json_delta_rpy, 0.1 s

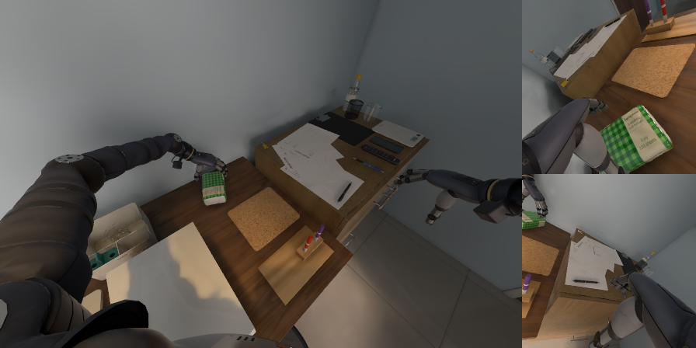R 481 -331 303, 16 7 -98, 89 41 18, 96, tips 15 -12 123, 21 106 124, 4 106 125, -13 107 122, -28 104 102. L 619 348 105, 0 0 -100, -42 91 0, 96, tips 15 18 120, 21 -110 121, 4 -112 122, -12 -114 118, -28 -111 97. Base. Head 12 46. Camera 130 16 686, 68 14 -72, 20 -98 0

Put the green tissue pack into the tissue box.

{"left": {"position": {"x": 0.3, "y": -0.1, "z": -12.1}}}
